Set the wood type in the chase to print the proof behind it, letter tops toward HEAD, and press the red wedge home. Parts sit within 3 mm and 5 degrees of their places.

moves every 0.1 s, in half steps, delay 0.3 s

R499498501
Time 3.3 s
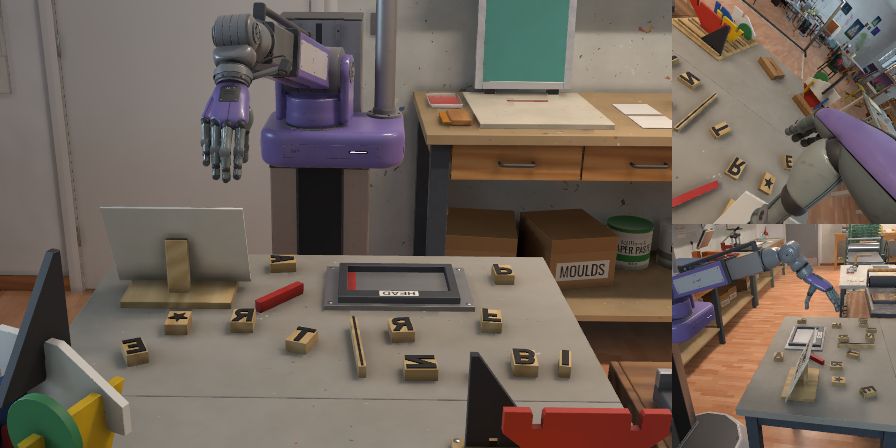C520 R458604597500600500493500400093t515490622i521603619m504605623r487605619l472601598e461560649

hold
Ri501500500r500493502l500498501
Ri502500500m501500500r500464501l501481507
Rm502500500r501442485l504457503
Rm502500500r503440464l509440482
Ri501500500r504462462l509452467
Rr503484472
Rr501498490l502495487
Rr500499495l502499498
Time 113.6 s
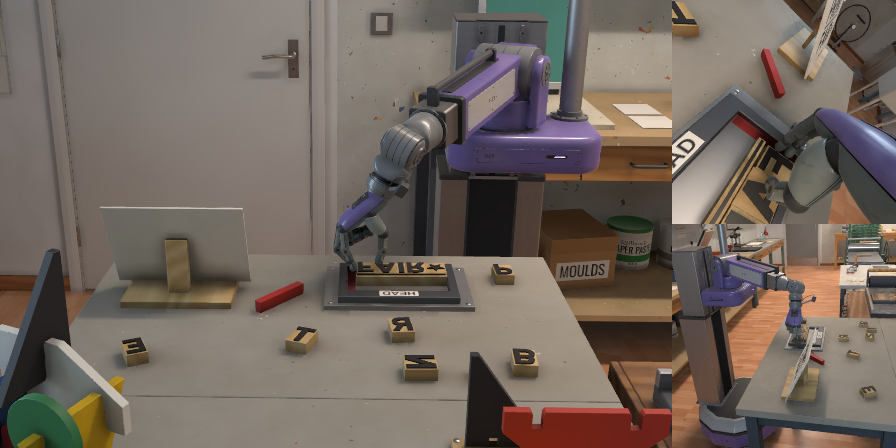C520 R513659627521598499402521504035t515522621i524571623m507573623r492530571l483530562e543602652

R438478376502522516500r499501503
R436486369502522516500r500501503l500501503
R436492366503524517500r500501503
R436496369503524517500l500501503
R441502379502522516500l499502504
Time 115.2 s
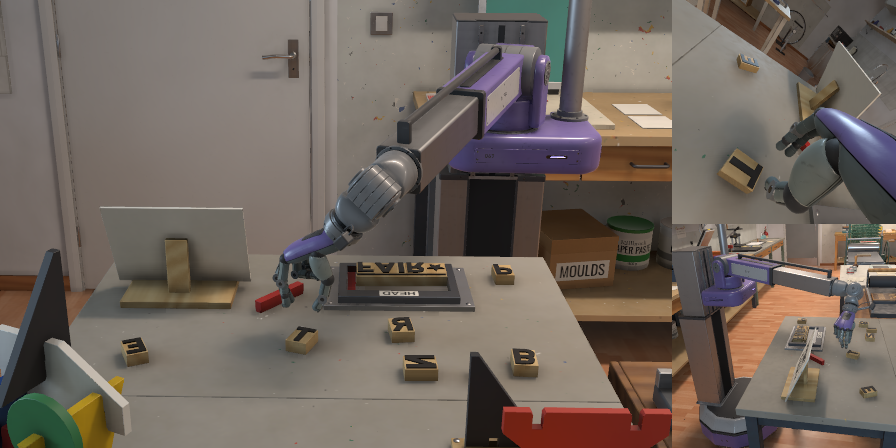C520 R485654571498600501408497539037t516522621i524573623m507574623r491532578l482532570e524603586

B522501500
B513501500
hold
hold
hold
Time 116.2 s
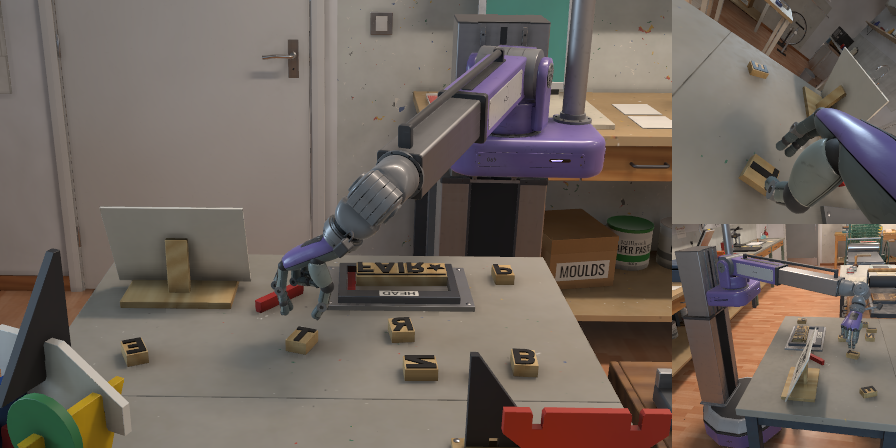C520 R485654563498600501408497538037t516522621i523573623m507574623r491532578l482532570e524603578

R500532503t499494500i500505500m500505500
R500546503
R500546503
R500534503
R500522503
R500510503
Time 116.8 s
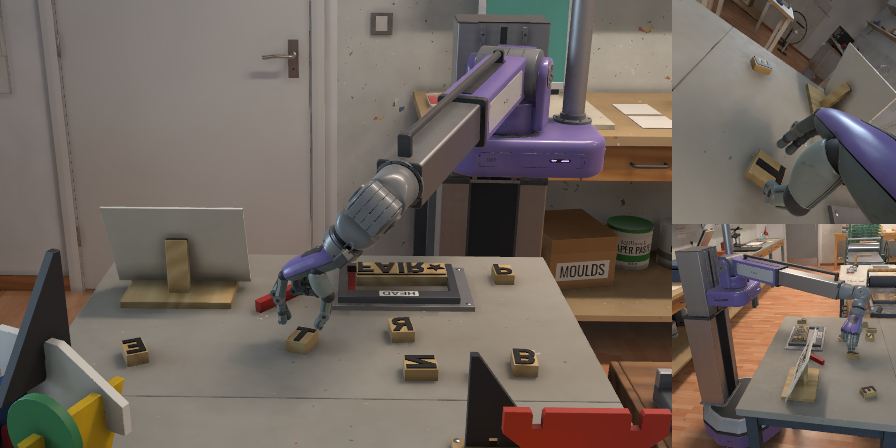C520 R485661563498600501408497539046t515517621i524578623m507578623r491532578l482532570e524609578

hold
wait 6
Rt500502500i500497500m500497500
Rt500506500i500493500m500493500
Rt500509500i500490500m500490500
Rt500509500i500495500m500495500
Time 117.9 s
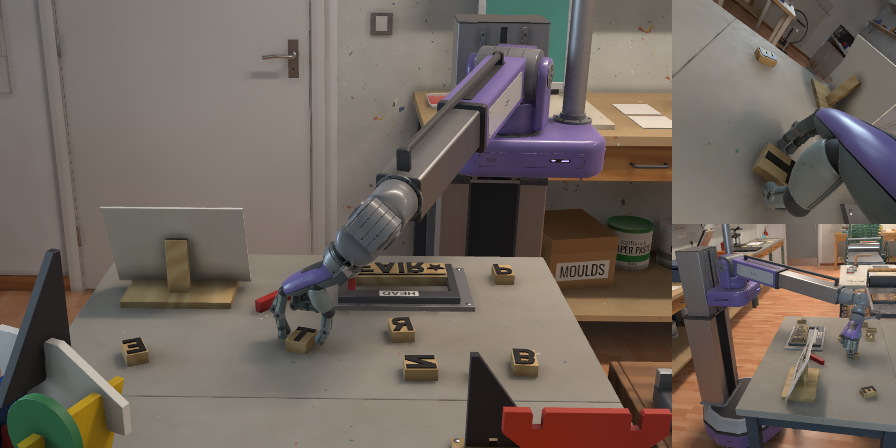C520 R485665564498600501408497538046t515517621i524578623m507578623r491532578l482532570e524612578

Rt500502500i500495500m500495500
Rt501502499i500497499m499498499
Rt502511497i499493499m499493498r500499496l501499497
Rt503521494i499490498m499491497l501499496
R500482503t502522494i499490498m500491497r500499496l502499496
R500454503t502522493i499488497m500489496r500499496l502500496
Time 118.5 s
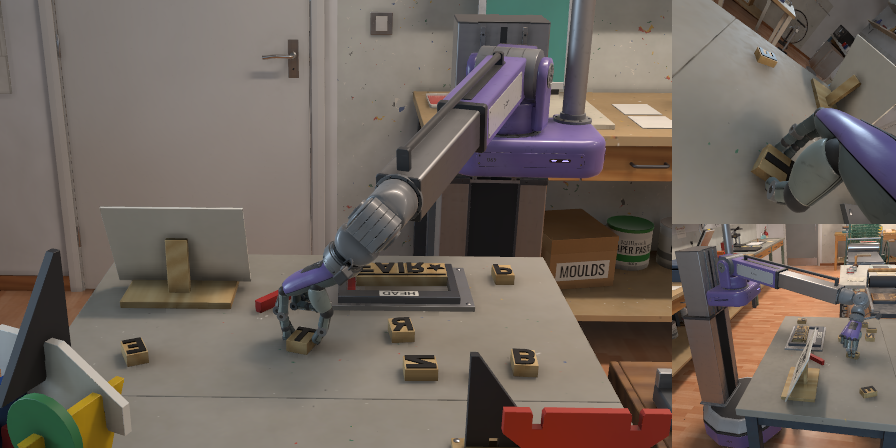C520 R485665564498600501408497538033t515522622i524569623m506570623r491532578l482532570e524612578

R512440511500482500500i499487497r500499496l502500496
R531448526500452500500r500499496l501499496
R546464538500426500500i498488498r500499496l500499496
R557476545500412500500
R558484546500406500500r500499496l500500497
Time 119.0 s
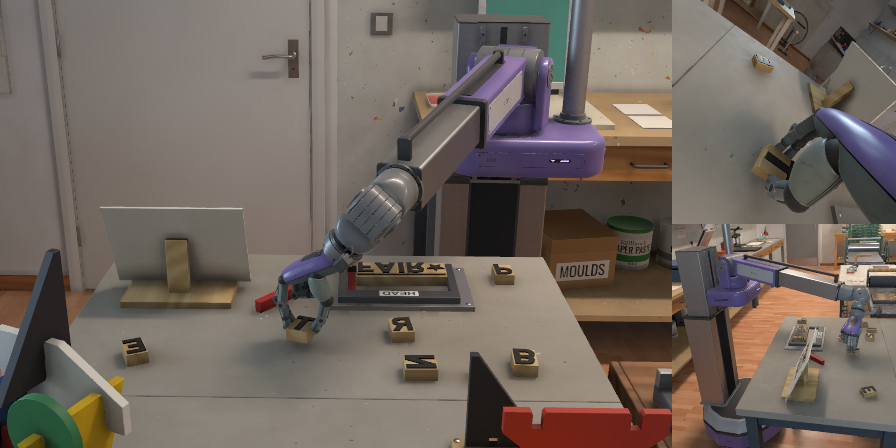C520 R486658564498600501405498532031t515524621i524569623m507569622r492530572l484531563e527604584

R558488546499406499500r500499496
R558490546497406500500
R558490546497406500500r500500496l500501499
R558492546499404499500
R557494545499404499500
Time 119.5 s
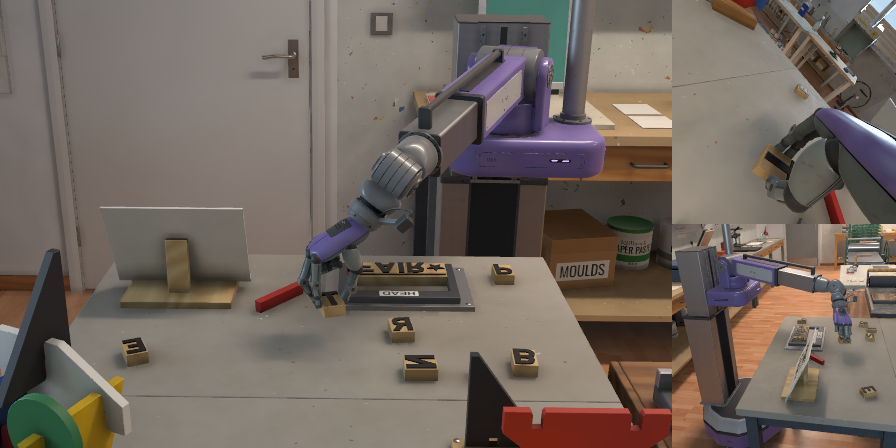C520 R499653575498600500409498459031t515524621i523569623m507569622r492528567l483530558e536601615

R557494545499404499500
R557496545499404499500
R557496545500406497500
R557498545500404497500
R557498545500404497500
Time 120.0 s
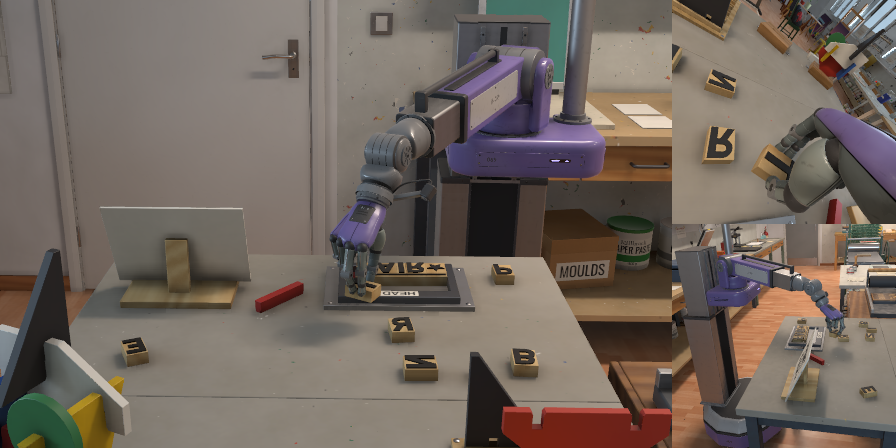C520 R512652584498600498458498409031t515524621i523569623m507569622r492529565l483531557e535600633

R558500543500404497500
R558500543500404497500
R558502543501404496500
R557502545503404497500t501522493r500500498
R559504545503402497500
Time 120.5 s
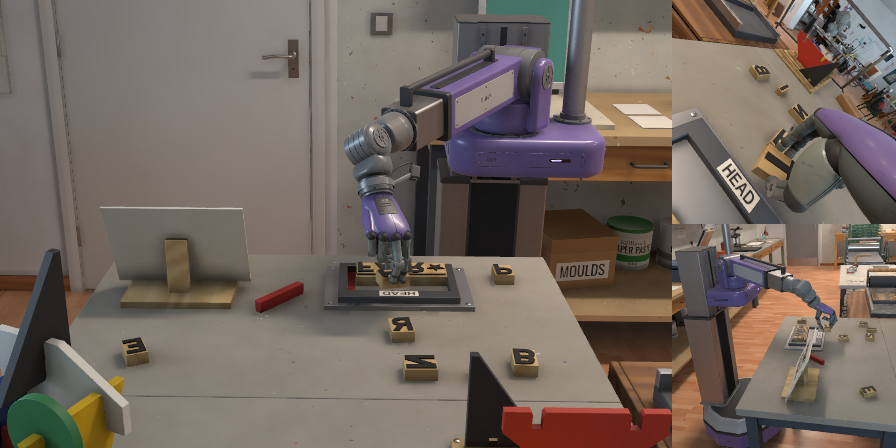C520 R526651595500600498535498406031t515524621i523569623m507569622r492529565l483531557e528599641

R556506542501408499500
R551508537503416497500
R541510533503432497500
R530512523503448497500
R520510516501466499500
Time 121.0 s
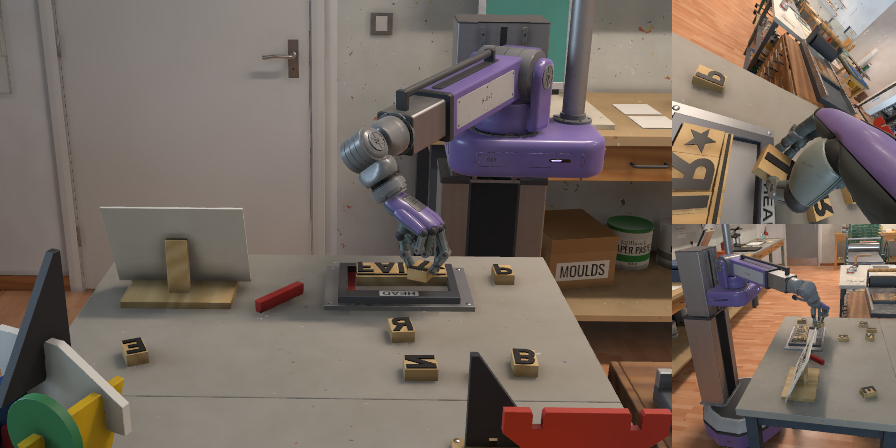C520 R540652605501600498591498458031t514524621i523569623m507569622r492529564l483531557e527600635

hold
hold
R500498500503500500500
hold
hold
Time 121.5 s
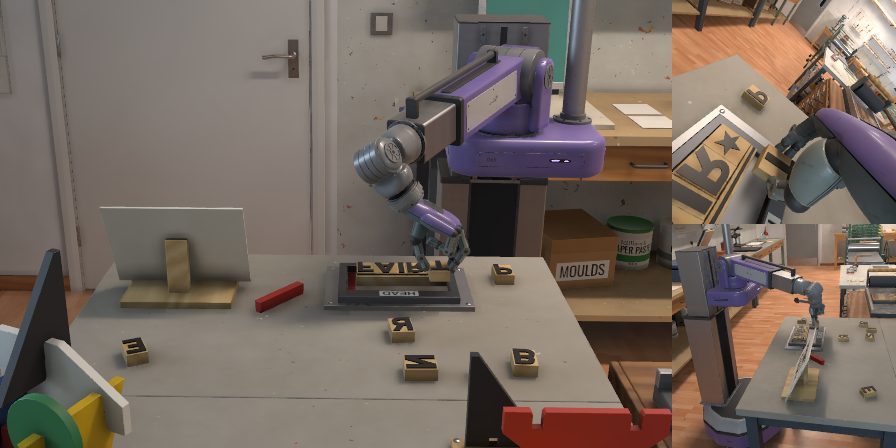C520 R547655611503600499600497496031t514524621i523569623m507569622r492529564l483531557e531602629

hold
hold
R499500501
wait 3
R500510503503502500500
R499518501
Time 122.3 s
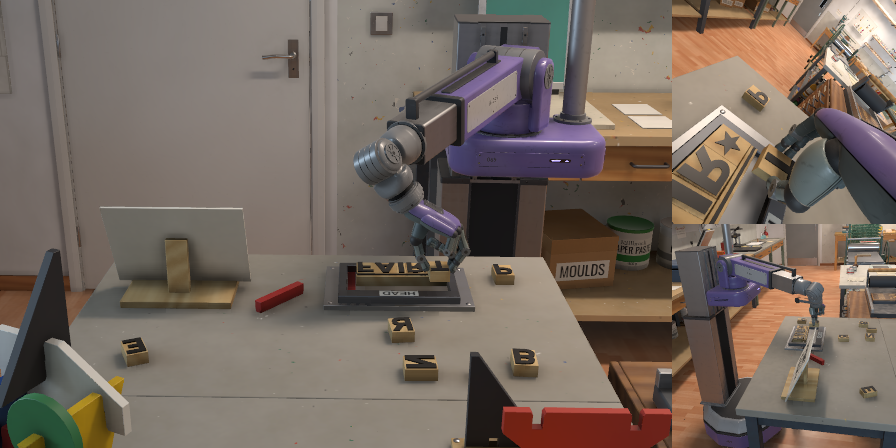C520 R547655611503600500600497496031t514524621i523569623m507569622r492529564l483531557e531603629

R499520501503502500500
R500512503
R502506504
R500502506
R500500506
R500500508
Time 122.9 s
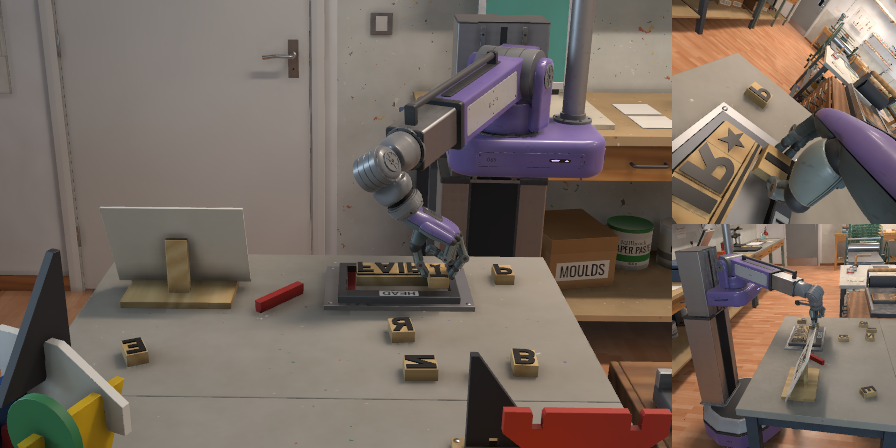C520 R546658611503600502600497495031t514524621i523569623m507569622r492529564l483531557e531605628

R500504506
R500508503
R501510501
R503508500
R503508500
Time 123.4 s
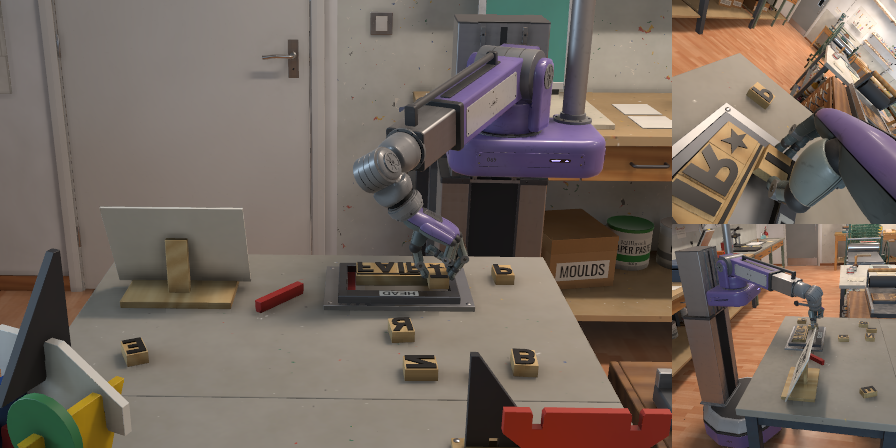C520 R546659612503600502600497495031t514524621i523569623m506569622r492529564l483531557e531607629

R503506500
R501504501
R501502501
hold
Rt504522493i499487497m499489497
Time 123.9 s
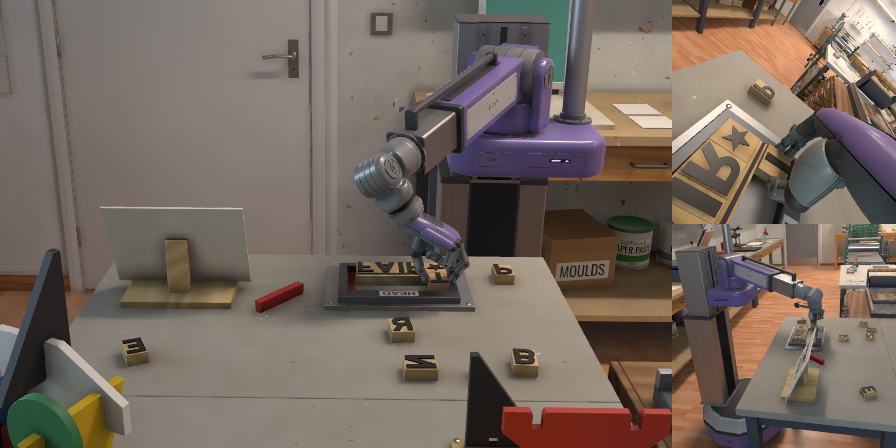C520 R547661612503600502600497495031t514524621i523569623m506569622r492529564l483531557e531608629

hold
hold
Rt501511497i499494499m500495498r500500499
Rt499500500i499500500m501500500r500500501
Ri500501500m500501500r499500500
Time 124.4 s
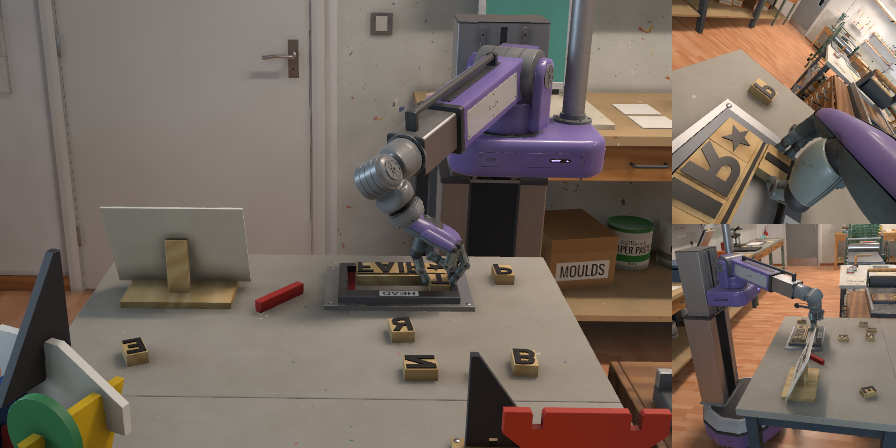C520 R547662612503600502600497495031t514524622i524569623m506569623r492529564l483531557e531608629

Rt500500499i500501500m500501500r500500499
Rt500500499i500501500m500501500r500500499
Ri500501500m500501500
Rt500498500i500503500m500504500
hold
R499494501
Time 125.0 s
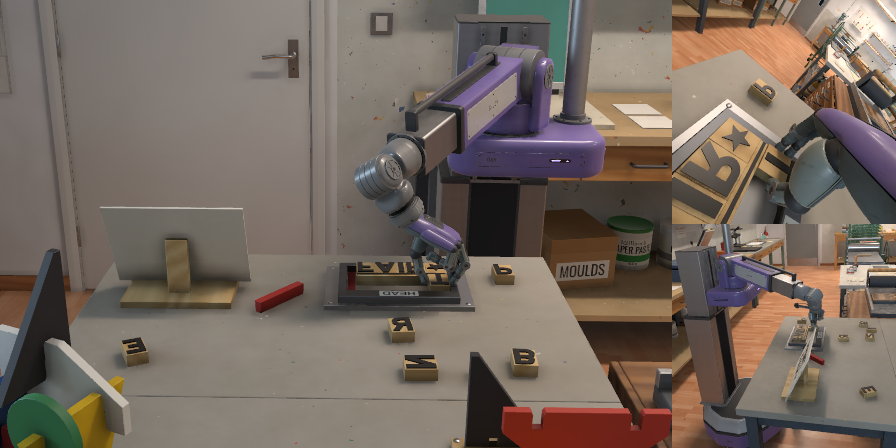C520 R547662612503600502600497495035t514521621i524571623m506571623r492529565l483531557e531608629

R499488501t501500501i500502500m500500499r500500503l500500502
R497476492501506501500m500499500r500499505l500500508
R494466475500518500500r499502509l500499508
R487462444500536500500l500500505
R479466412500556500500r500501504l500500502
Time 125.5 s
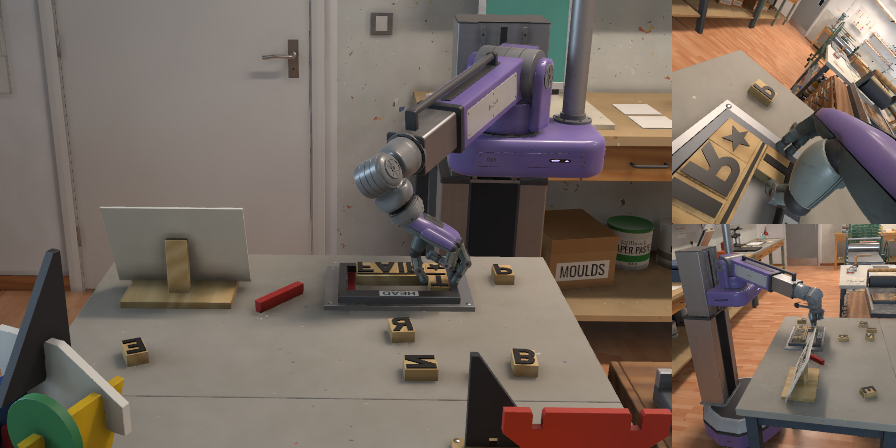C520 R547661612503600502600497495040t514520622i524574623m506574622r492528567l483531558e531607629

R472474383499572501500m500501500r500501503l500501502
R469478369497582500500r500501503l500502506
R470484365496584502500
R470488362496586502500
R469492361496586502500
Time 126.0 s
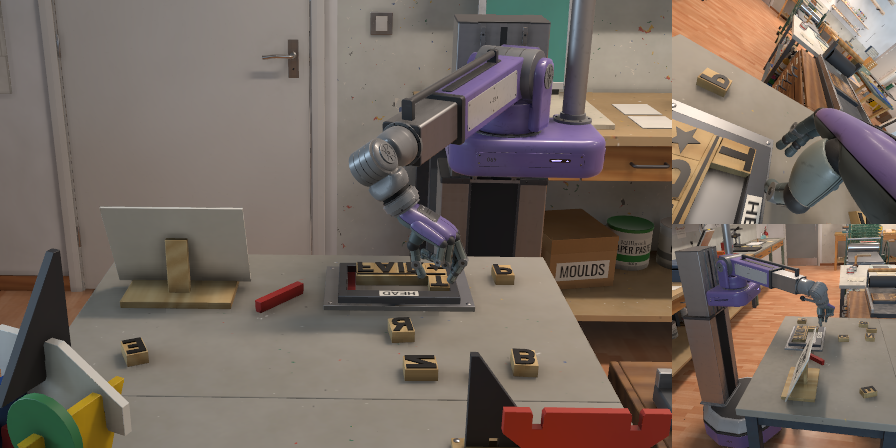C520 R543654596503600502592498462040t514520622i524575623m506574623r492530575l482531565e528601623

R467496362496588502500
R470500368496584502500l500500501
R474502382496574504500
R480506404496560504500
R486512430497546503500
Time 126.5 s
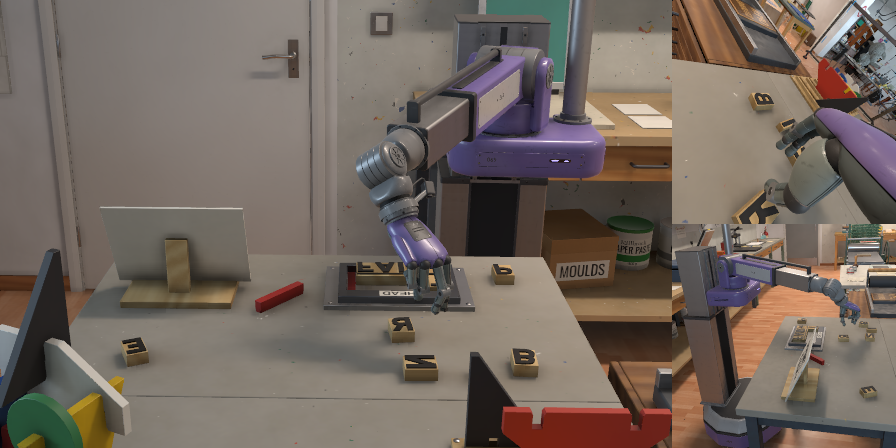C520 R535652560503600500539499408040t514520622i524575623m506575623r491531578l482532570e532600604

R492512456497530503500i500499500
R497506480
hold
hold
hold
